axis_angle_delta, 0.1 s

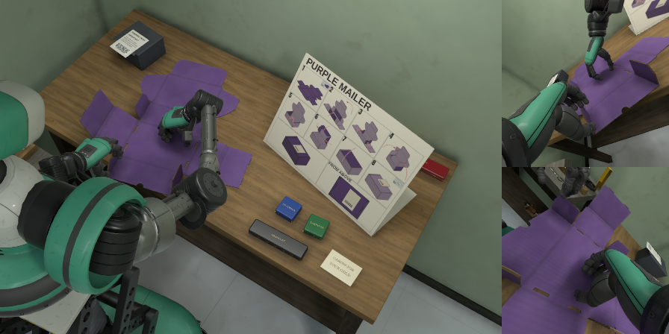R 514 -26 817, 0 0 -100, -9 100 0, 42, tips 15 19 125, 21 76 125, 4 75 125, -13 76 122, -28 78 110. L 336 70 881, 26 -2 -97, -96 6 -26, 41, tips 15 -19 124, 21 -75 125, 4 -75 125, -12 -76 122, -27 -78 109. Base. Camera -241 -602 2103, 50 22 -84, 41 -91 0

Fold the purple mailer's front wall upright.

right position: -0.2 -0.3 -0.8; rotation: -0.50 0.84 0.22 0.3; gripper: 4.5; thumb: -0.1 -0.3 0.0; index: 0.0 -0.1 0.0; middle: 0.0 0.0 0.0; ring: 0.0 0.0 0.0; little: 0.0 0.0 0.0
left position: -0.3 -2.1 -2.2; rotation: 0.01 -0.96 0.28 9.1; gripper: 4.1; thumb: 0.0 0.0 0.0; index: 0.0 0.0 0.0; middle: 0.0 0.0 0.0; ring: 0.0 0.0 0.0; little: 0.0 0.0 0.0
base: 0.0 0.0 0.0
